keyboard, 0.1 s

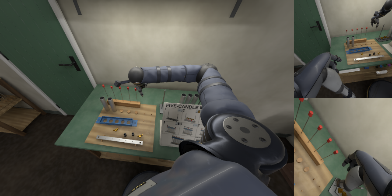R -36 441 469, 21 98 3, -16 1 99, 26, tips 15 19 124, 15 75 125, 6 44 74, -10 41 66, -22 39 59. L -480 358 13, 49 87 4, 9 0 -100, 72, tips 15 12 123, 16 -105 124, 6 -43 74, -10 -40 66, -22 -39 60. Base. Head -35 47. Camera 690, 0 73 68, 100 0 0

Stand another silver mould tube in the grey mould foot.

R> a24 f5 s1 q4 L> x1
